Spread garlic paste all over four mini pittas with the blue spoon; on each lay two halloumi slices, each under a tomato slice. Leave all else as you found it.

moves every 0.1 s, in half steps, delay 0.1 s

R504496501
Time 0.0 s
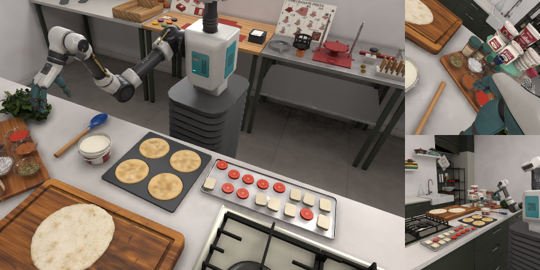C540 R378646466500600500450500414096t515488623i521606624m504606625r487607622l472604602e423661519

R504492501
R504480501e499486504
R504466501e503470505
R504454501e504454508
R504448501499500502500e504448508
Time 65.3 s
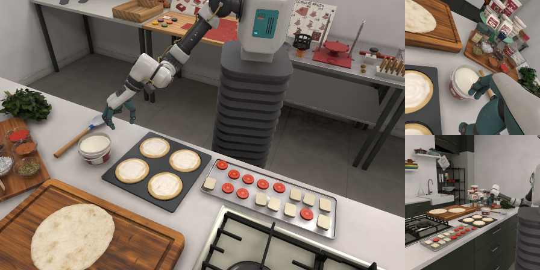C540 R438657453500600497410498457053t515512624i524581625m506581625r490540566l478539560e476641538

R572498470503458501500
R571496469503460501500
R571496469500460500500
R571496468500458500500
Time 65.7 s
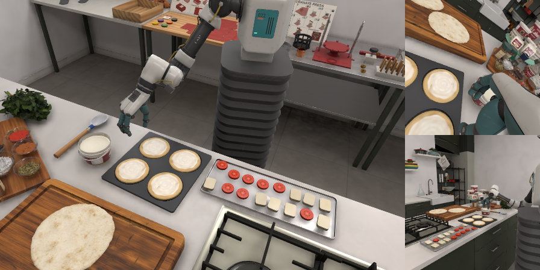C540 R452657446500600498427499432053t515512624i524581625m506581625r490540566l478539560e484646534

R572498470501458502500
R570498471503460501500
R567496471502462499500
R555496477500468500500
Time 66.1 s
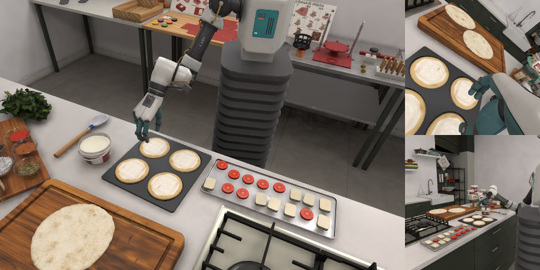C540 R466657440500600499449499414053t515512624i524581625m506581625r490540566l478539560e493649529

R540498484500476500500
R522498492
R508496497500496500500
hold
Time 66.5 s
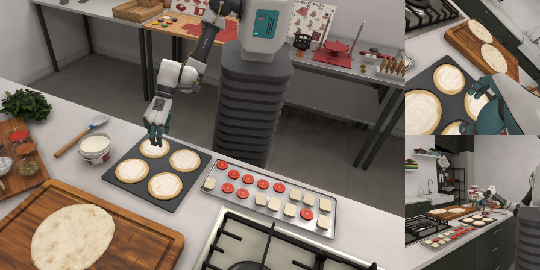C540 R476657436500600500468500405053t515512624i524581625m506581625r490540566l478539560e498650525

hold
hold
B500502500
B502508500
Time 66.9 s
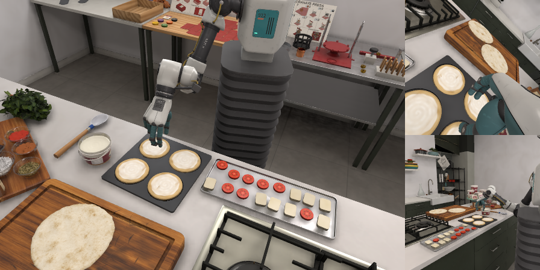C540 R476657436500600500468500405053t515512624i524581625m506581625r490540566l478539560e498650525

B503517500
B505526500
B507535500
B509543500
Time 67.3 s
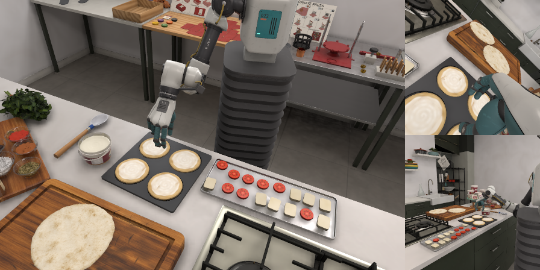C540 R481657434500600500468500405053t515512624i524581625m506581625r490540566l478539560e505650523

B510550500
B511556500
B512561500
R501498502 B513566501
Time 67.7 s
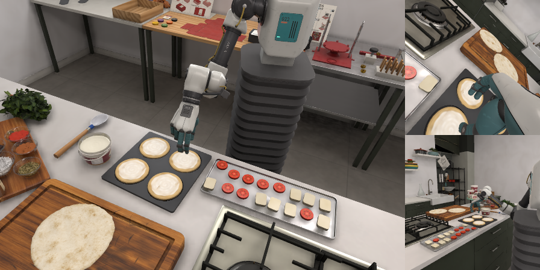C540 R499657429500600500468500405053t515512624i524581625m506581625r490540566l478539560e524650517

B513569501
B514572500
B514572500
B514572500
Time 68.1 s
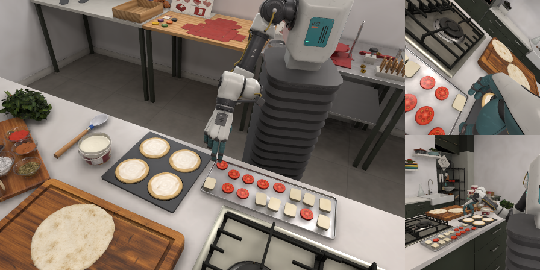C540 R529657419500600500468500405053t515512624i524581625m506581625r490540566l478539560e551650509

B514571500
B514568500
B513565500
B511559501
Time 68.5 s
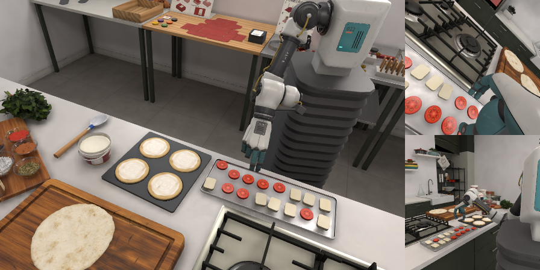C540 R558657410500600500468500405053t515512624i524581625m506581625r490540566l478539560e580650500

B510554500
B509547500
B508540500
B507532501
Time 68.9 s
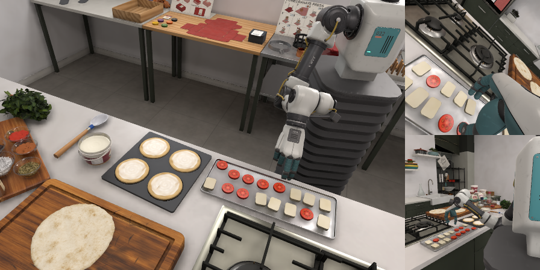C540 R580657403500600500468500405053t515512624i524581625m506581625r490540566l478539560e601650493

B505523500
B503515500
hold
hold
